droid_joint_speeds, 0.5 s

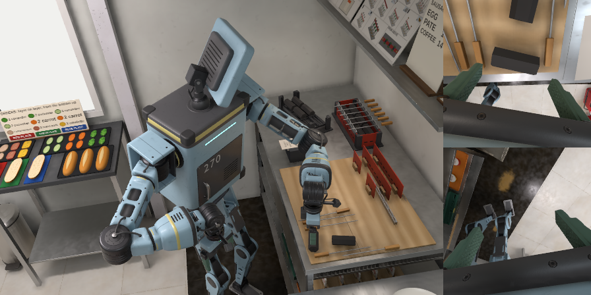R joints 86 67 -91 136 77 -85 70, 298 -269 134, 0 0 -100, 0 -100 0, 110. L joints 73 15 -71 83 63 -98 95, 477 58 92, 0 1 -100, 54 -84 -1, 100. Torso joints 510. Base. Camera 1040 -855 1337, -59 54 -61, 73 67 -12

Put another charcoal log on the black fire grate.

[0.00, 0.00, 0.00, 0.00, 0.00, 0.00, 0.00, 0.00, -0.14, -0.01, -0.07, -0.11, -0.12, 0.17, -0.09, 0.09, 0.000, 0.000, 0.000, 0.000]
